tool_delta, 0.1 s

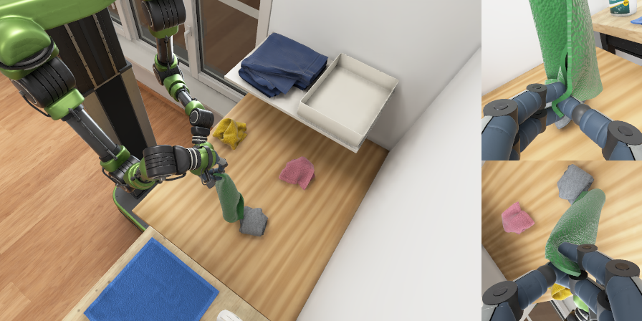R -26 837 458, 37 91 18, -82 41 -39, 0, tips 0 1 142, 12 6 148, -12 -5 144. L -31 1042 560, 58 28 -77, -79 43 -44, 0, tips 0 4 145, 12 -5 147, -12 -3 146. Base. Camera 1241, 4 85 52, 100 -5 0

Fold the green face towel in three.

R497505501509497497501t500523484i500473484m500482488 L497464488506497518501t500470479i500525485m500524486 B500500500
